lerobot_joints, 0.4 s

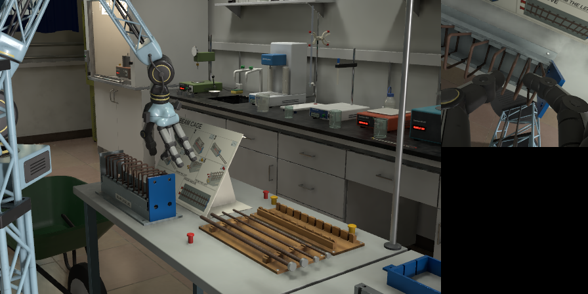R joints 37 23 -11 124 29 34 48, 471 -346 202, 18 10 -98, -47 -87 -17, 24, tips 0 -25 176, 30 122 160, 0 21 178, -30 121 160. Torso joints 608. Base. Camera -1214 -827 621, 96 16 -23, 16 -99 0
{"j1.pos": 36.8, "j2.pos": 22.8, "j3.pos": -10.6, "j4.pos": 124.3, "j5.pos": 28.9, "j6.pos": 33.6, "j7.pos": 48.1, "grip.pos": 15, "thumb_x.pos": 0.0, "thumb_y.pos": -25.5, "thumb_z.pos": 175.8, "index_x.pos": 30.3, "index_y.pos": 121.9, "index_z.pos": 159.6, "middle_x.pos": 0.0, "middle_y.pos": 21.4, "middle_z.pos": 177.8, "ring_x.pos": -30.3, "ring_y.pos": 120.8, "ring_z.pos": 160.4, "t1.pos": 608.1, "forward.pos": 0.0, "left.pos": 0.0, "turn_left.pos": 0.0}

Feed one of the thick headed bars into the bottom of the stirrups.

{"j1.pos": 47.8, "j2.pos": 26.8, "j3.pos": -14.9, "j4.pos": 121.3, "j5.pos": 37.0, "j6.pos": 38.6, "j7.pos": 55.3, "grip.pos": 12, "thumb_x.pos": 0.0, "thumb_y.pos": -22.9, "thumb_z.pos": 175.8, "index_x.pos": 30.3, "index_y.pos": 123.3, "index_z.pos": 158.2, "middle_x.pos": 0.0, "middle_y.pos": 18.1, "middle_z.pos": 177.4, "ring_x.pos": -30.3, "ring_y.pos": 122.9, "ring_z.pos": 158.6, "t1.pos": 608.6, "forward.pos": 0.0, "left.pos": 0.0, "turn_left.pos": 0.0}
